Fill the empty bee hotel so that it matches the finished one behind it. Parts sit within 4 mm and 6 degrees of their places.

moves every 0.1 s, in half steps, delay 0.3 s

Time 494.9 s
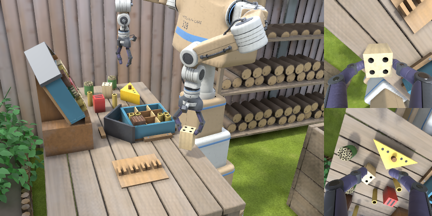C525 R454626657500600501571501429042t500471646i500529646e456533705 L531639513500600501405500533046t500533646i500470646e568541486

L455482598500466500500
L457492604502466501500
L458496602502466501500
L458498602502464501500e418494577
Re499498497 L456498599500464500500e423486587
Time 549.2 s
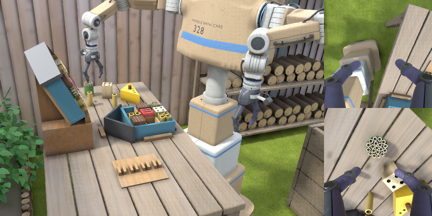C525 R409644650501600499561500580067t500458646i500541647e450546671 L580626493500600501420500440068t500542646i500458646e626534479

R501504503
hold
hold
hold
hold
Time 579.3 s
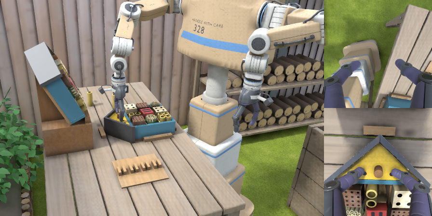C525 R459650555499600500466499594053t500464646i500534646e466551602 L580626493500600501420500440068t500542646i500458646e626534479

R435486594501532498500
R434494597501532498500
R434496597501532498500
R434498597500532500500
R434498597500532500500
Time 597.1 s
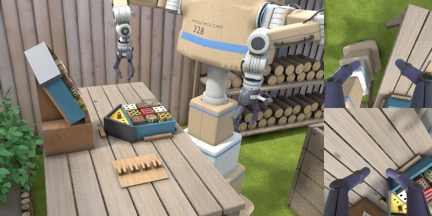C525 R459631619501600500591499458030t500476646i500523647e449537665 L580626493500600501420500440068t500542646i500458646e626534479

hold
hold
hold
hold
hold
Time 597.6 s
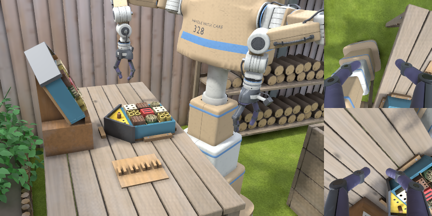C525 R459631619501600500591499458030t500476646i500523647e449537665 L580626493500600501420500440068t500542646i500458646e626534479

hold
hold
hold
hold
hold
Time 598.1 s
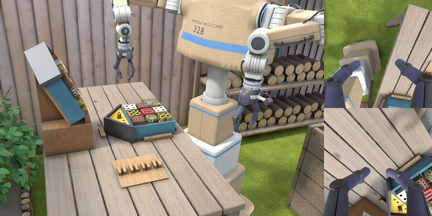C525 R459631619501600500591499458030t500476646i500523647e449536665 L580626493500600501420500440068t500542646i500458646e626534479

done
